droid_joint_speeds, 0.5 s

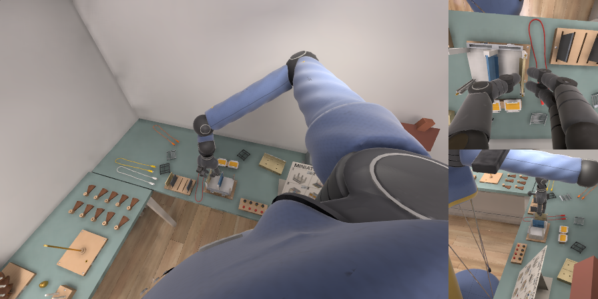R joints 80 42 -114 120 -64 -21 120, 556 -182 119, 1 4 -100, 71 70 4, 10, tips 0 -17 176, 15 16 178, -15 15 178. Torso joints 929. Base. Camera 123 -43 936, 53 -29 -79, -49 -87 0

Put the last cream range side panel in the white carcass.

[0.05, 0.01, 0.02, 0.05, -0.05, 0.04, 0.05, 0.93, 0.000, 0.000, 0.000, 0.000, 0.000, 0.000, 0.000, 0.000, 0.000, -0.001, 0.000, 0.000, 0.000]
